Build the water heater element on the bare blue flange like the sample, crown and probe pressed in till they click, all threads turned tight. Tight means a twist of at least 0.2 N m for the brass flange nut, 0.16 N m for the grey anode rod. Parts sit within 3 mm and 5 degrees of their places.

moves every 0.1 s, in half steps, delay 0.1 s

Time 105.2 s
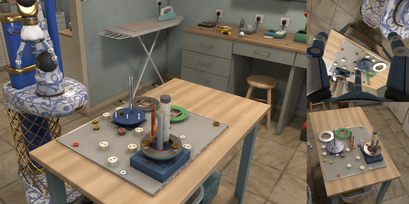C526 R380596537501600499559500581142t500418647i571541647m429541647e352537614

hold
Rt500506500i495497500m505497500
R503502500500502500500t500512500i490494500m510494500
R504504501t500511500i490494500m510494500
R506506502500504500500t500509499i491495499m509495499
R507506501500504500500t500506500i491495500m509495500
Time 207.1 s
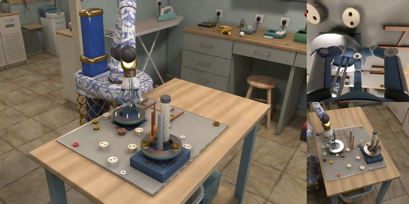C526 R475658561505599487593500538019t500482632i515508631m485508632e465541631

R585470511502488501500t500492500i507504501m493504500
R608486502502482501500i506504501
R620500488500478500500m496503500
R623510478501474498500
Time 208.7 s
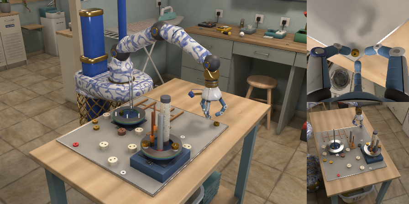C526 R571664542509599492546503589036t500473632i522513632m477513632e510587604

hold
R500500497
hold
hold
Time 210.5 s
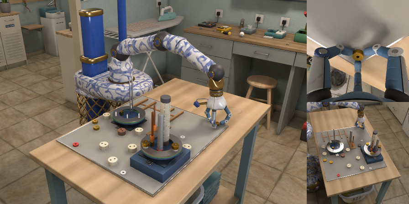C526 R573672540511599492544502590028t500479633i519511632m480511633e511592602

Rt500503500i496498501
Rt500499500i500499500m501500500
R500502500t500500498i498498497m503498497
Rt500502497i495497496m506497495
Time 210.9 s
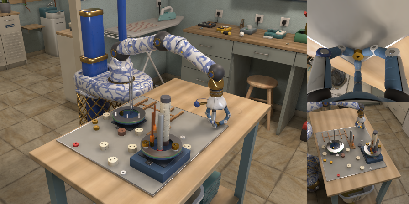C526 R573672540511599492544502590023t500480633i517510633m483510633e511592602

R500502500t500504497i494497496m506496495
R500502500m505497497
R500502500t500504499i493497497m506497498
R500502500m506498498
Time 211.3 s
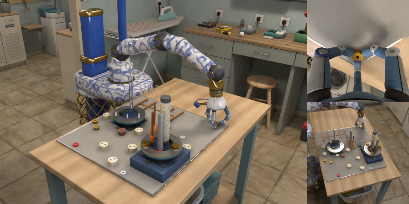C526 R573673540511599492544502590021t500481631i516509631m484508631e511592602

R500504500
hold
hold
hold
hold
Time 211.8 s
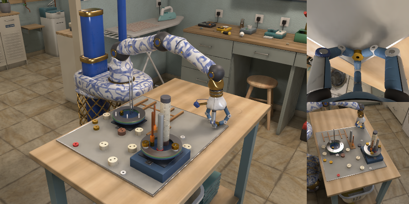C526 R573673540511599492543502590020t500481632i516509631m484508632e511592602

hold
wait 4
R500476500
R496456502
R471454510498500499500
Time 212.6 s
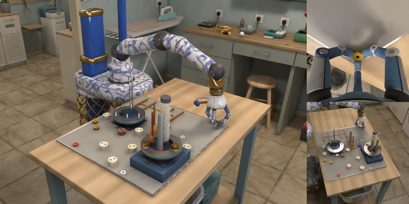C526 R573668540511599492544502590020t500481632i516509632m484509632e510589603

R441464521
R411472532
R393480538499498502500
R383482540
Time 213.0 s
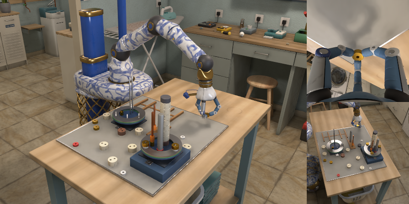C526 R555662546512599491543503590020t500481632i516509632m484509632e499568609

R383484540
R383486540502498501500
R384488541i494496496m507499497
R384488541
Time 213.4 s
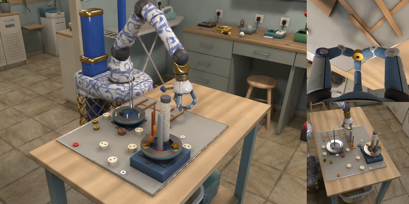C526 R530659555512599490542504591020t500481632i516509632m484509632e484552617

R383486540500498503500e441456545
R383486540
R383488540
R383488537502498501500
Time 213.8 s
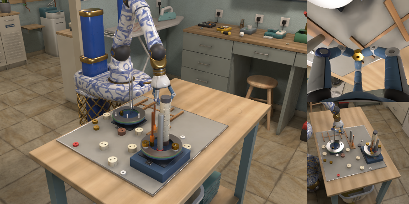C526 R508657563512599489541505591020t500481632i516509632m485509632e473545625

R384488533
R389488514
R400488489
R425490465
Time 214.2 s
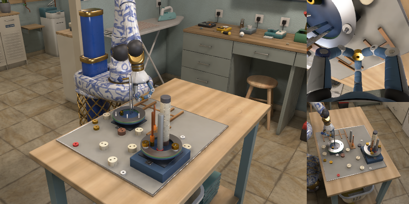C526 R483654568512599489541505591020t500481632i516509632m485509632e461540635

R453494453500498503500m504498498
R477498468t500502499i494497497m503498499
Ri495497497m503499499
R498498499
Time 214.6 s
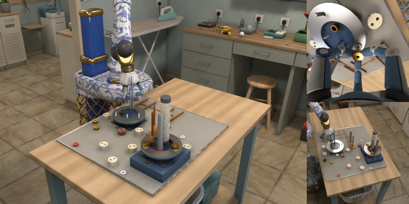C526 R474653561511599490540505592021t500481632i516509632m484509632e459540631

hold
hold
hold
R500502500497500497500
R498504499495502496500
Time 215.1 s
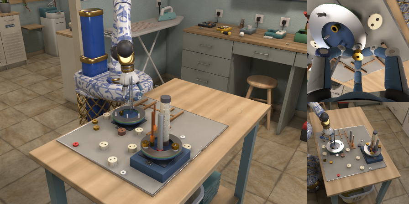C526 R474653561511599490540505592021t500481632i516509632m485509632e459540631

R498506499
R500510500
R502512501
R502510501
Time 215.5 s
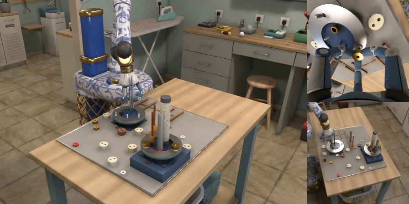C526 R474655561512598488541506591021t500481632i516509632m485509632e459541630

R500506500
hold
Ri494498496m503498498
hold
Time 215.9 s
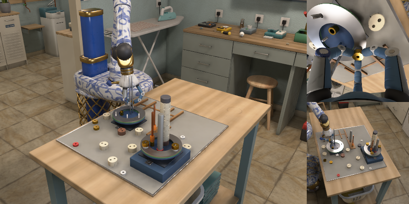C526 R474656561512598488541506591021t500481632i516509632m485509632e460541629

R500500500i493497496m505498498
R500506500t500505497i491495494m509496495
R500514500500504500500t500506497i489494493m510496494
R500510500500534500500
